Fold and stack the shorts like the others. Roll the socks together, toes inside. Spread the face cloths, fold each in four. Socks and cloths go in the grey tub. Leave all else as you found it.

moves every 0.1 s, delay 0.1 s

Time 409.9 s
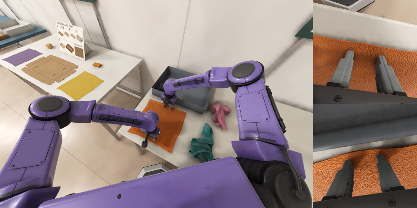C554 R526665360500600500589500455042e580560318 L498665303500600500411500545040e423574293 E489554

R501504500 L500504499
R500505499 L500505500
R500504499 L500504500
R500503499500500500497
L500503500
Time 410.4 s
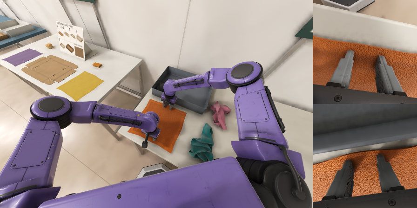C554 R526666360500600500589500455040e580561319 L498666303500600500411500545040e423575293 E489554

hold
hold
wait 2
R500502500500500500497 L500502500500500500495
hold
hold
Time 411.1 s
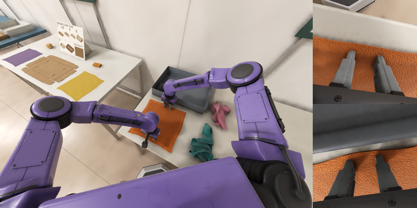C554 R526666360500600500589500455036e580561319 L498666303500600500411500545035e423575293 E489554

hold
R500502500499500500495 L500502500500500500496
hold
hold
hold
hold
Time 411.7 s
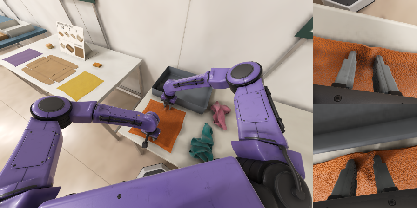C554 R526666360500600500589500455031e580561319 L498666303500600500411500545031e423575293 E489554

R500502500500500500495 L499502500500500500495
hold
hold
hold
R500502500500500500495 L499502500500500500496
hold
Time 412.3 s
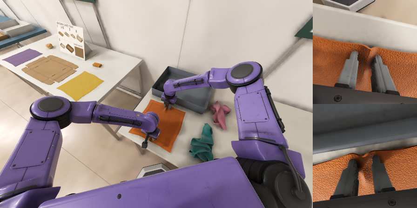C554 R526666360500600500589500455022e580561319 L498666303500600500411500545022e423575293 E489554

R501502500500500500496 L500502500500500500495
hold
R501502500500500500495 L500502500500500500495
hold
R500502500500500500496 L499502500500500500497
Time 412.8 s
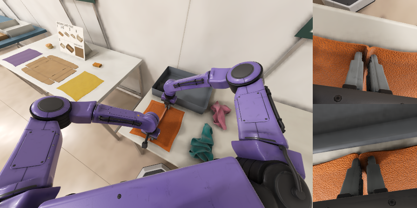C554 R526666360500600500589500455013e580561319 L498666303500600500411500545013e423575293 E489554

hold
L499502500499500501497
hold
L500502500500500500504
L500502500500500500500
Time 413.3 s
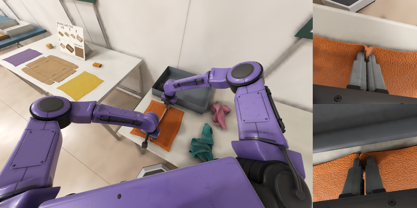C554 R526666360500600500589500455010e580561319 L498666303500600500411500545006e423574293 E489554

R500502500499500500497 L500502500500500500497
R500502500499500500497 L499502501500500500497
hold
hold
hold
